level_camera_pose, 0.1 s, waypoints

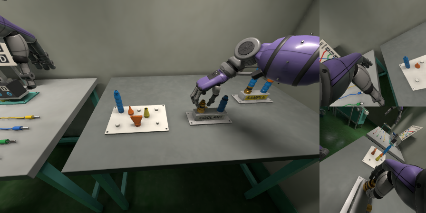R 180 308 390, 0 100 0, -100 0 0, 31, tips 15 24 125, 24 69 125, 6 70 125, -10 41 66. L -316 136 301, 0 100 0, 30 0 -95, 96, tips 15 12 123, 21 -106 124, 4 -106 125, -13 -107 122. Camera 398, 0 64 77, 100 0 0
R545577348500600500400500500031t500500500i500500500m500500500r500500500 L421534325500600500530500405096t500500500i500500500m500500500r500500500

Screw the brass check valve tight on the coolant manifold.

R545577348500600500424500435031t500500499i500499500
